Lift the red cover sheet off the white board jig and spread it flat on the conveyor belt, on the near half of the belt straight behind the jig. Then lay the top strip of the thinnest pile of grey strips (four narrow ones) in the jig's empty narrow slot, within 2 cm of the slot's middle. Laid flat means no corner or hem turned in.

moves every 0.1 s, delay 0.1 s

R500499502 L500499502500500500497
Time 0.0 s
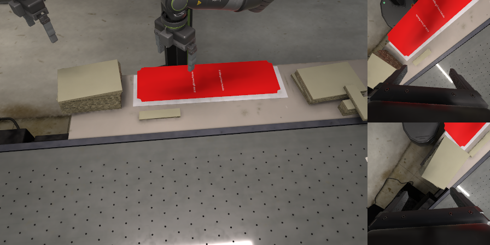C557 R384652433500600500577500436110e399624500 L489659410500600500577500436110e550623445

L503504507498502499500
L506512516495505498493
L511521526492508496500
L514528533490510495495
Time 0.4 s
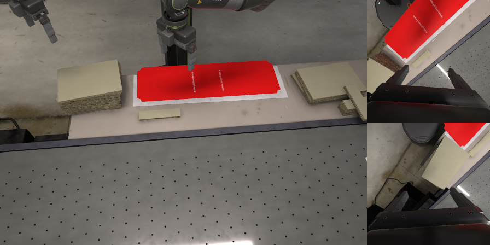C557 R384652433500600500577500436110e399624500 L492664415503600493572493431103e554627452

L515531537489512494500
L515532537489512494496
L515532536488512494500
L515532536488512494495
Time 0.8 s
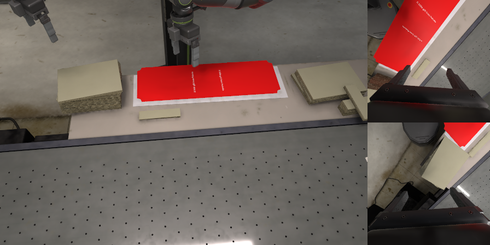C557 R384652433500600500577500436110e399624500 L499679431509596475557475422094e557643479

L515532537488512494500
L515531536488512494495
L515531536488512493500
L514531536488512493495
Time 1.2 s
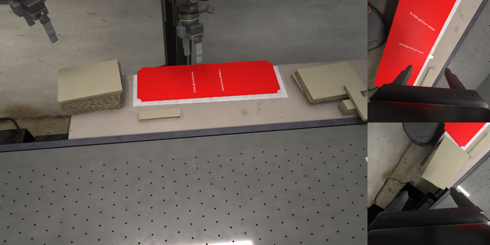C557 R384652433500600500577500436110e398624500 L505693447511590457539456419084e550650523

L514531536488512494500
L514532536488512494495
L514532536488512494500
L514530536488512494500
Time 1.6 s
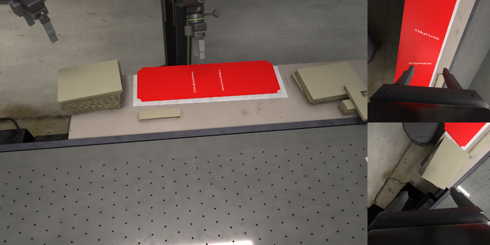C557 R384652433500600500577500436110e398623500 L512707462510579440519439423074e538640557

L511526532489511495500
L508520524492509497500
L504512515496505498500
L501504506498502499497
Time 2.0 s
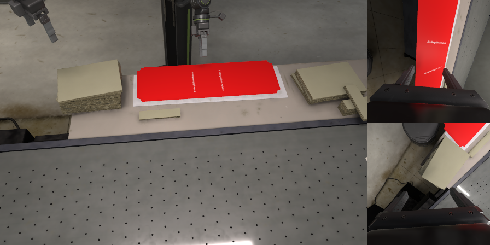C557 R384652433500600500577500436110e398623500 L516716473506571430506430429074e534634565

L500500502499500500497
L500499501500500500497
L500499501500500500497
hold
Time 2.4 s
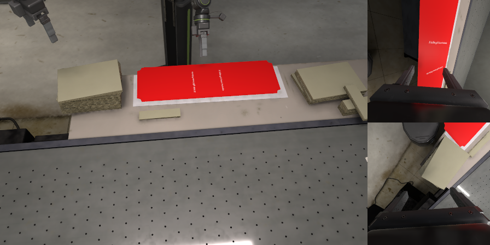C557 R384652433500600500577500436110e398623500 L516717473506571430506429429071e534633566

hold
hold
hold
hold
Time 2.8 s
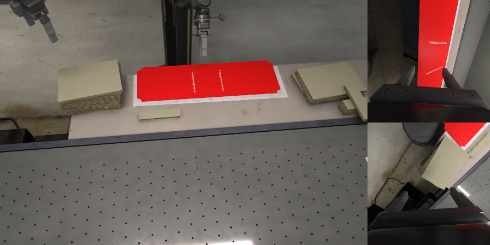C557 R384652433500600500577500436110e398623500 L516717473506571430506429430071e534633566

hold
L500499502
hold
hold
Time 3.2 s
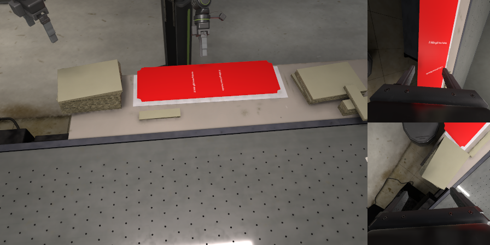C557 R384652433500600500577500436110e398623500 L516717473506571429506429430071e534633566

L500500501
L499505497
L499510493
L500513490
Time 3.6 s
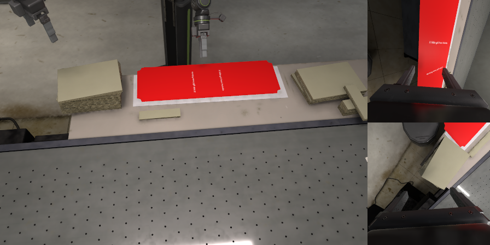C557 R384652433500600500577500436110e398623500 L516718472506571429506429430071e534634565

L500513490
L499512491
L499510493
L500506497
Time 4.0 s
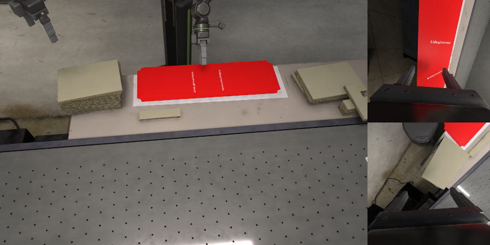C557 R384652433500600500577500436110e398623500 L515725467506571429506429430071e536640558

hold
hold
L500499502500500501460
L500499501500500500460
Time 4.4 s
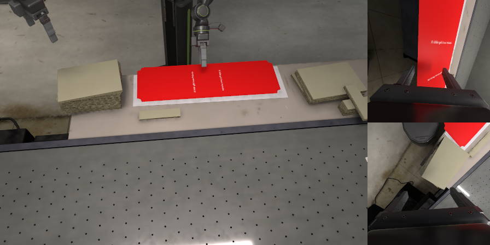C557 R384652433500600500577500436110e398624500 L515725467505571430506429430071e536640557

L500499501500500500460
hold
hold
L500499501500500500460
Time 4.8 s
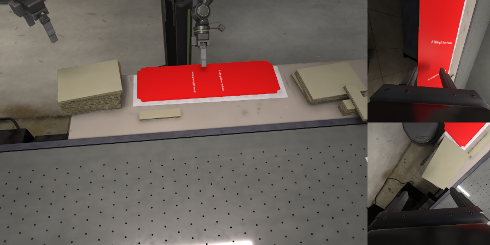C557 R384652433500600500577500436110e398623500 L515725467505571430506429429048e536640557

L500499501500500500460
hold
L500500501
hold
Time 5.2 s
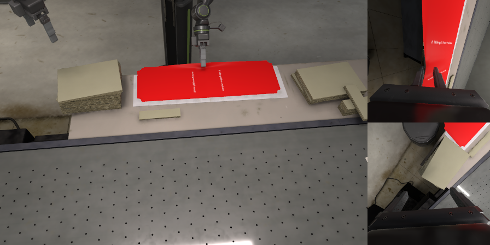C557 R384652433500600500577500436110e398623500 L515725467505571430506430429016e536640557

hold
hold
hold
hold
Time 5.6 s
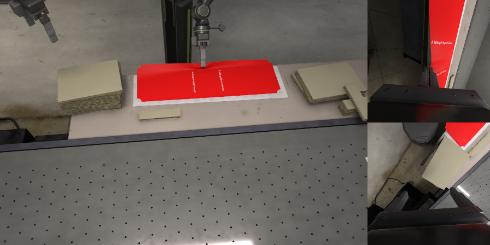C557 R384652433500600500577500436110e398623500 L515725467505571430506430429001e536640557

hold
L500488498501500500500
L500476495502500500500
L501466492503500500500
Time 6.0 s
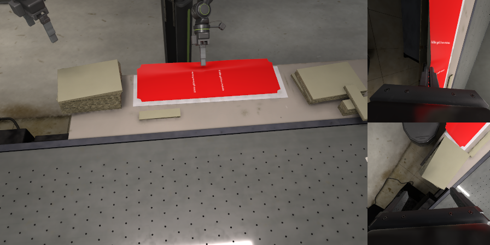C557 R384652433500600500577500436110e398623500 L516722466506572431506430428001e537640558

L501460489504500500500
L500458487505501500500
L500459485506500500500
L499461480506500501500
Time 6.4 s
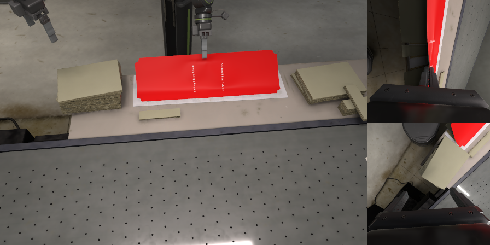C557 R384652433500600500577500436110e398623500 L516705460505577436506436424001e545636556

L496462475507500501500
L494464469508500501500
L493466465509500501500
L493467463509500501500
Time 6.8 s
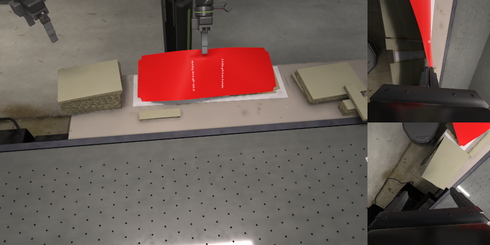C557 R384652433500600500577500436110e398624500 L514687446503585447507447416001e568634521

L493467462509500500500
L492466463509500500500
L492465464509500500500
L493465464509500500500
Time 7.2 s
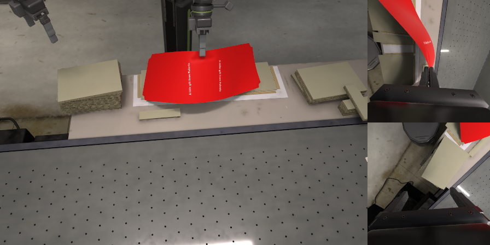C557 R384652433500600500577500436110e398624500 L510672428503591459507459409001e577613475

L494466464509500501500
L495468463509500501500
L496470462508500501500
L500474461507500501500
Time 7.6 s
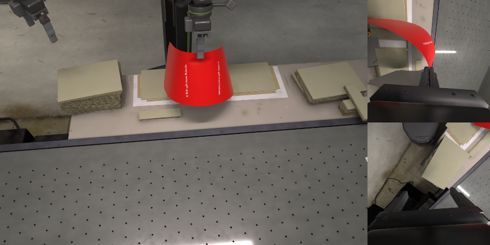C557 R384652433500600500577500436110e399624500 L508658411503596471508471405001e571582452

L504480461506500501500
L509487460505500501500
L513493458504500500500
L516499457503500500500
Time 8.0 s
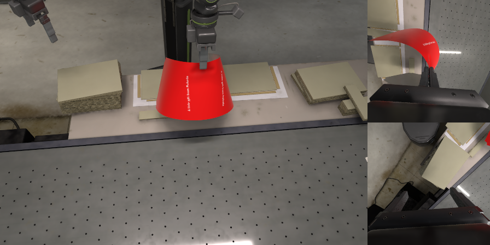C557 R384652433500600500577500436110e399624500 L511652391502598480508480402001e567587447

L518504457502500500500
L521507456
L522508455501500499500
L521508457501500499500
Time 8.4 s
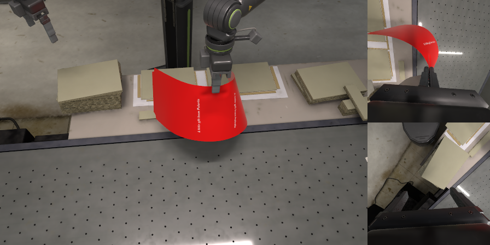C557 R384652433500600500577500436110e399624500 L518655373501598483508483402001e562599444

L520508460501500499500
L516507468
L511505479500500499500
L506502491
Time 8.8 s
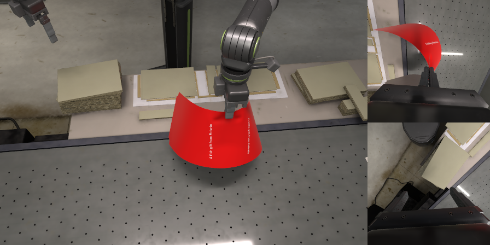C557 R384652433500600500577500436110e399624500 L526658355501599485508485401001e547609435

hold
hold
L501498503
L501499502500500500500
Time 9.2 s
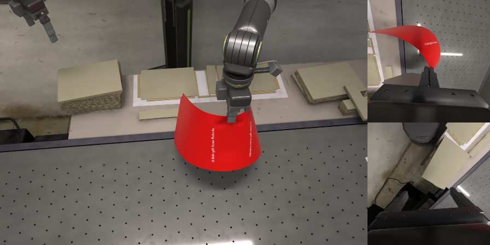C557 R384652433500600500577500436110e399624500 L527659355501599485508485401001e547610434

hold
hold
hold
L500507503
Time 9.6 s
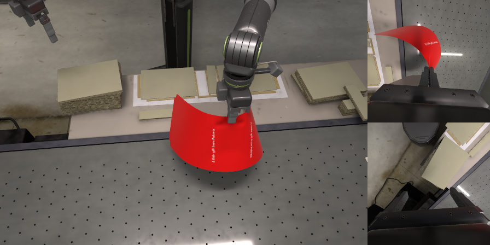C557 R384652433500600500577500436110e399624500 L527659355501599485508485401001e547610434

L500516502
L500520501
L499521501
L499521501500500500500
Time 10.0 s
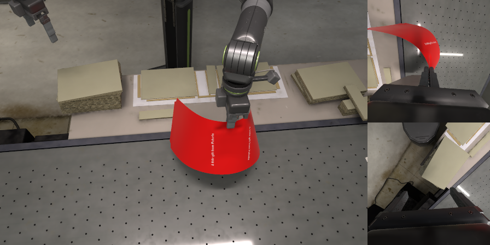C557 R384652433500600500577500436110e399624500 L527667354501599485508485401001e544614435

L500521501
R500499503 L500520501
L500520502500500500500
L499520501
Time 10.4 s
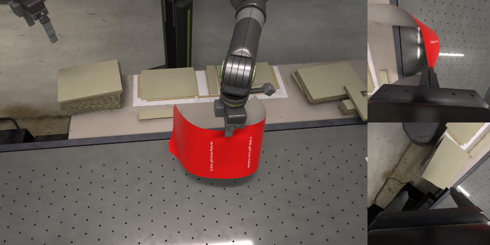C557 R384652433500600500577500436110e399624500 L527677354501599485508485401001e540619435

L500520500
L499519500
L500518500
L499517500
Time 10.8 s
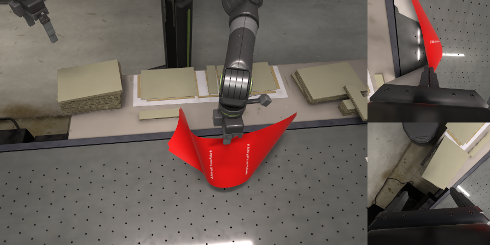C557 R384652433500600500577500436110e399624500 L527687353501599486508486401001e535623434

L499516499
L500517499
L500517499
L499517499
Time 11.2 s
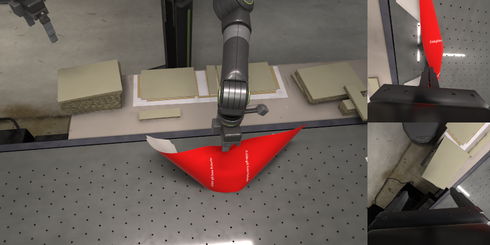C557 R384652433500600500577500436110e399624500 L526695351501599486508486401001e528624432

L499516499
L499514502497500500500
L500511504494500499500
L501510507490500499500
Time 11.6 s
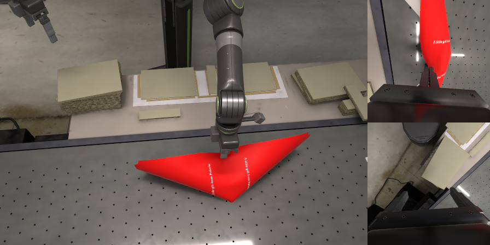C557 R384652433500600500577500436110e399624500 L526703350502598481507481402001e525626432

L500510509487500499500
L499510510485500499500
L498510509485500499500
L499510508485500499500
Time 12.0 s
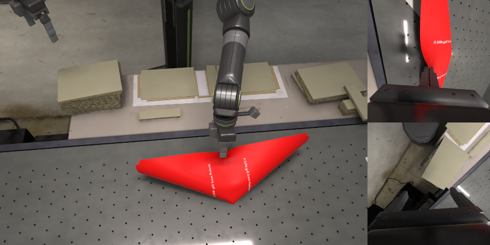C557 R384652433500600500577500436110e399624500 L526708353503592461507461408001e536635445

L499510508485500499500
L499511509485500499500
L499511509485500499500
L499512510487500499500
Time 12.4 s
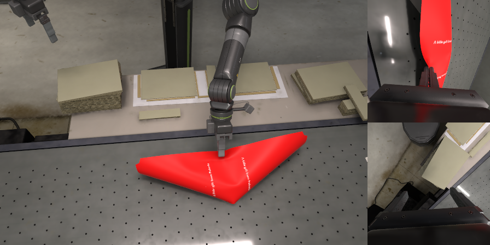C557 R384652433500600500577500436110e399624500 L526713356505581442506441419001e541642455

L499514512490500499500
L499516513492500500500
L498517513494500500500
L499516512496500500500
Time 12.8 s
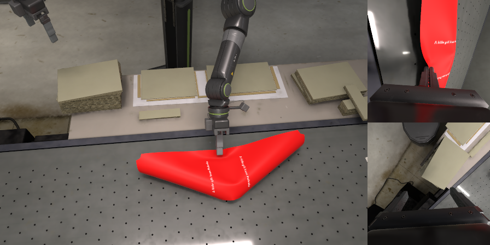C557 R384652433500600500577500436110e399624500 L525721361505573432506432427001e540647463

L499515511497500499500
L499509508
L500501504499500500500
L500498502
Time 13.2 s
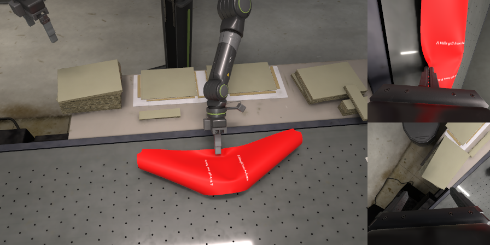C557 R384652433500600500577500436110e399624500 L525725364505571430505430429001e538650465

hold
hold
hold
hold
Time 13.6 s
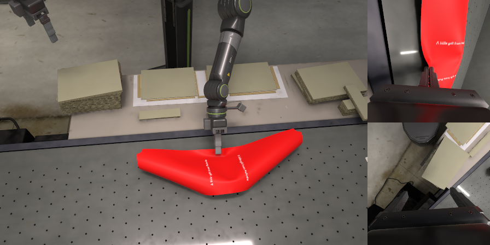C557 R384652433500600500577500436110e399624500 L525725364505571430506430429001e538650465

L500497501
hold
L500498502
hold
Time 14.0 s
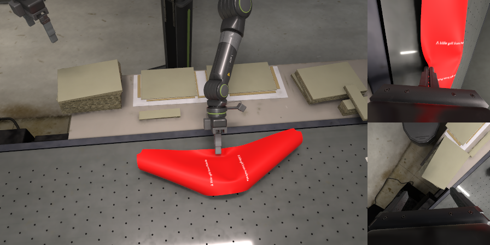C557 R384652433500600500577500436110e399624500 L525725364505571430506430429001e538650465

hold
L500492502497499500500
L501485502493499499500
L501480502491500499500
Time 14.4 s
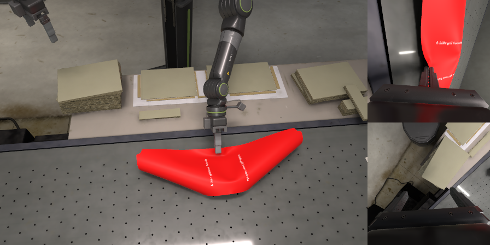C557 R384652433500600500577500436110e399624500 L525723364506569428506428431001e539650466

L501477502490500499500
L501476502489500499500
L500477502489500499500
L500481501490500499500
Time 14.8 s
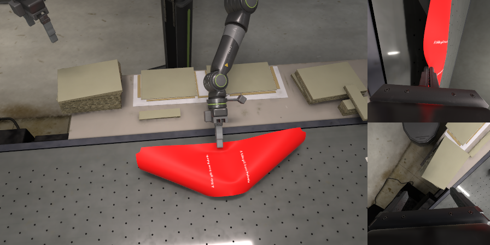C557 R384652433500600500577500436110e399624500 L525712364507556417505417445001e545649472

L501485501493500499534
L500491502496500500500
hold
hold
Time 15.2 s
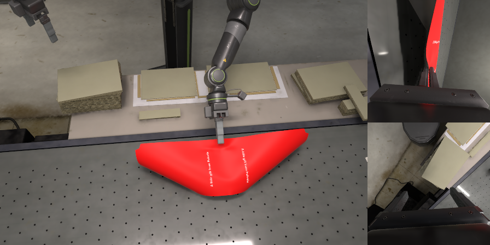C557 R384652433500600500577500436110e399624500 L526708364507550414504413450017e546649474

hold
hold
L500498503
L498494511
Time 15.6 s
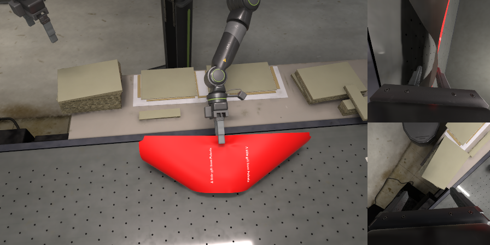C557 R384652433500600500577500436110e399624500 L526708364507550414504413450035e546649474

L497489520
L495484528
L494482532
L494485528
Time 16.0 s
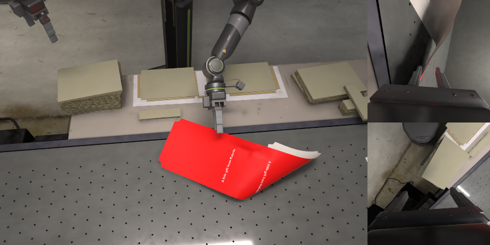C557 R384652433500600500577500436110e399624500 L524703375507550414504413450035e553647482

L496489520
L498494511
hold
hold
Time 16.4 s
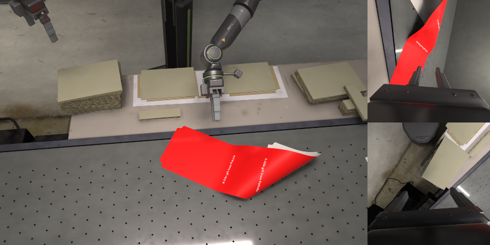C557 R384652433500600500577500436110e399624500 L523700381507550414504413450035e556646486

hold
hold
hold
hold
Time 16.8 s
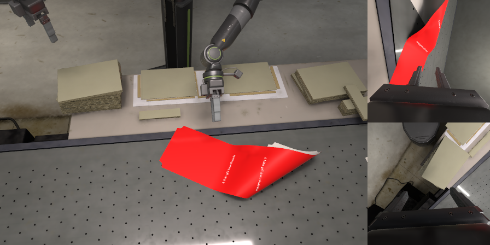C557 R384652433500600500577500436110e399624500 L523700381507550414504413450035e556646486

hold
hold
L511496498501499500500
L524492495503498500504
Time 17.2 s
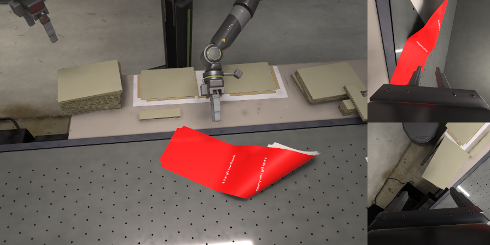C557 R384652433500600500577500436110e399624500 L524700380508550414505414450035e557645486

L535488491505497500500
L542485488505496500506
L545484488506496500500
L545484488506496501507
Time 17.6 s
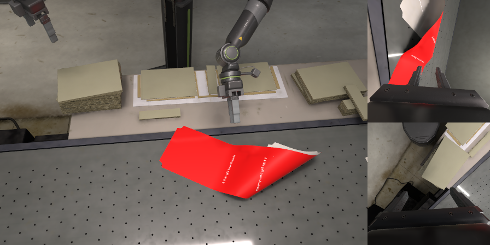C557 R384652433500600500577500436110e399624500 L540695376512556418507417444041e565635480

L545484488506495500500
L545484488506495500500
L545483488506496500500
L546483488506496500504
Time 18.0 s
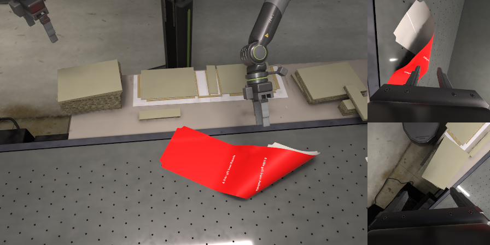C557 R384652433500600500577500436110e398624500 L560689369516564425512423437043e572619472

L546484488505495500500
L545484489505495500500
L544484489506496500500
L542484490506496500503
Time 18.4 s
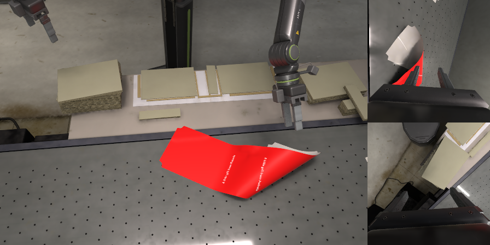C557 R384652433500600500577500436110e398624500 L580682363521570432516429432047e574607465

L533487492504496500500
L523491496503498500500
L511494499
L503496502500499500500
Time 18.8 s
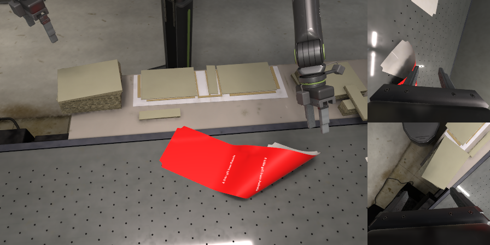C557 R384652433500600500577500436110e398624500 L594678359524574438519433428050e572604460

hold
L499499503500500500500
hold
hold
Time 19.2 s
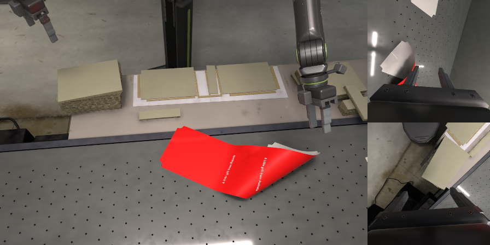C557 R384652433500600500577500436110e398624500 L594677359524575438520434428050e572604459

hold
R500503502e499502498 L499502503e497509498
R500511502e499509498 L499510503e497516498
R500519502e500516499 L499518502e497524498
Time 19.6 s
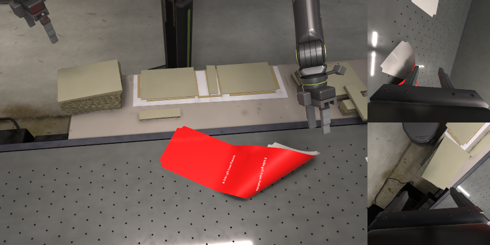C557 R384655433500600500577500436110e398627500 L594680359524575438520434428050e572607460

R500524502e500520499 L499523502e496529497
R500526502e500521500 L500525502e495530498
R500523502e500519499 L499522502e496528498
R500519502e499517498 L499518502e497524498
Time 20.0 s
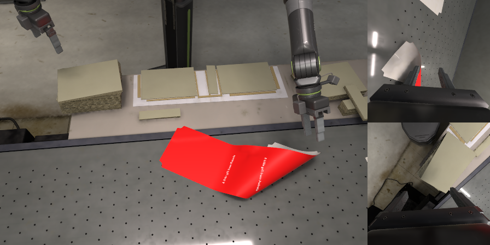C557 R384666433500600500577500436110e399637501 L594691359524575438520434428050e571618459

R500518502e499517498 L499517503e498523498
R500518502e499517498 L499517503e498523498
R500515502e499516497 L499514502e499520498
R500508502e498510497 L499507502e500513498
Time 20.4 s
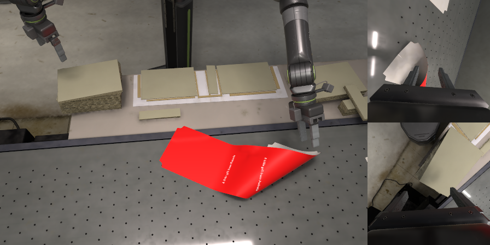C557 R384673433500600500577500436110e399643500 L594699359524575438520434428050e572624459

hold
hold
hold
hold
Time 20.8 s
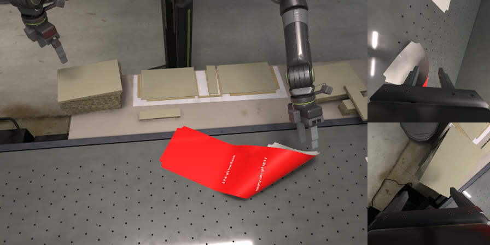C557 R384675433500600500577500436110e398647500 L594700359524575438520434428050e572626459

L499500501
L497505495
L494510490
L492514486
